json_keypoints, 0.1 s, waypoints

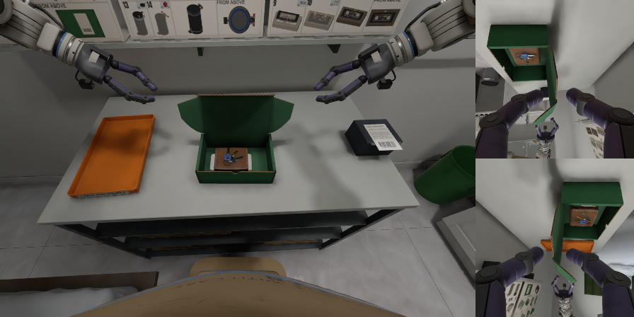R 525 -218 1020, 12 72 -68, -99 11 -6, 26, tips 0 -21 146, 0 21 146. L 527 230 1018, 11 -72 -68, 99 10 6, 26, tips 0 22 146, 0 -21 147. Base. Head 0 54. Camera 100 0 1311, 59 0 -81, 0 -100 0
{"right": {"points": [510.3, -304.5, 1102.0, 547.8, -220.8, 1021.3, 502.5, -215.7, 1018.4], "thumb": [0.0, -21.1, 145.9], "index": [0.0, 21.1, 146.3]}, "left": {"points": [513.7, 316.4, 1100.3, 550.0, 232.3, 1019.4, 504.2, 227.7, 1016.8], "thumb": [0.0, 21.7, 146.0], "index": [0.0, -21.0, 146.8]}, "base": [0.0, 0.0, 0.000], "head": [-0.001, 0.941]}

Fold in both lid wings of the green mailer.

{"right": {"points": [511.2, -302.8, 1099.9, 548.6, -219.1, 1019.1, 503.5, -214.0, 1016.3], "thumb": [0.0, -20.8, 146.4], "index": [0.0, 21.2, 146.2]}, "left": {"points": [513.9, 314.3, 1098.4, 550.9, 230.8, 1017.3, 504.9, 225.9, 1014.5], "thumb": [0.0, 21.1, 145.9], "index": [0.0, -21.4, 146.9]}, "head": [0.002, 0.941]}
